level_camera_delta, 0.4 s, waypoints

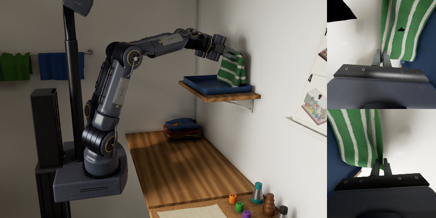R 320 140 1375, 93 33 14, 33 -94 7, 11. L 284 141 1530, 94 33 9, -33 94 -7, 7. Base. Camera 729, 0 27 96, 100 1 0

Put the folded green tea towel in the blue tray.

R420582482493499529496 L420581482493500529498 B500500500
